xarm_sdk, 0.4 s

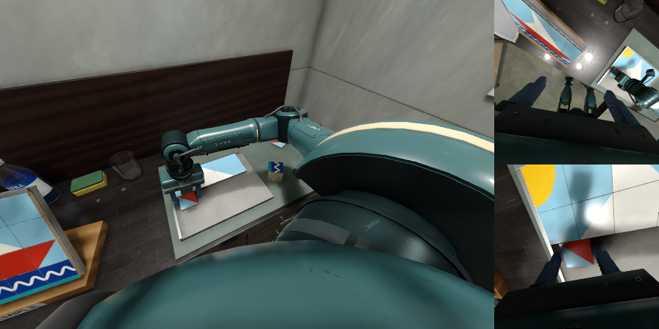R 434 -126 39, 5 11 -99, -30 -95 -12, 61. L 462 122 375, 0 0 -100, 1 -100 0, 110. Base. Head -45 46. Camera 87 -57 501, 49 -49 -72, -70 -71 0
right.set_servo_cartesian([433.6, -125.9, 39.4, -172.9, -0.7, -17.4])
right.set_gripper_position(472)
left.set_servo_cartesian([462.3, 121.8, 374.8, -179.8, 0.3, 0.4])
left.set_gripper_position(850)
base.move(0.0, 0.0, 0.0)
head.move(-44.6, 46.0)

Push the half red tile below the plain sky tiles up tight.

right.set_servo_cartesian([439.1, -112.7, 41.2, -168.8, -0.9, -17.4])
left.set_servo_cartesian([462.3, 121.9, 374.8, -179.8, 0.3, 0.4])
base.move(-0.2, 0.0, 0.0)
